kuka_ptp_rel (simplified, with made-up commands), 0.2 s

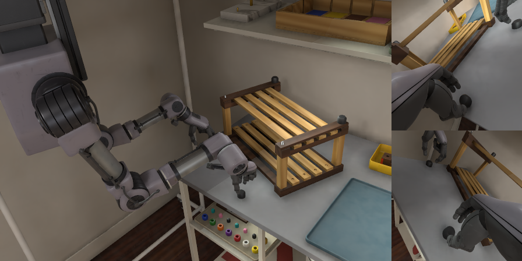R joints 12 -8 92 17 -77 -44, 517 -144 49, 0 0 -100, 72 70 0, 39, tips 15 20 124, 23 74 125, 5 74 125, -11 40 66, -27 38 60. L joints 8 -8 95 7 -69 -25, 520 178 49, 1 0 -100, -92 39 -1, 39, tips 15 -20 124, 23 -74 126, 5 -74 125, -11 -40 66, -27 -37 59. Torso joints 689. Base. Camera 48 -1013 924, 30 79 -54, 90 -41 -11

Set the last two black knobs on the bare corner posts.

R: PTP_REL {A1 -0.06, A2 0.12, A3 -0.27, A4 0.14, A5 0.31, A6 -0.11}
R: GRIP(38.7)
L: PTP_REL {A1 -0.12, A2 0.04, A3 -0.20, A4 0.07, A5 0.31, A6 -0.05}
L: GRIP(39.2)
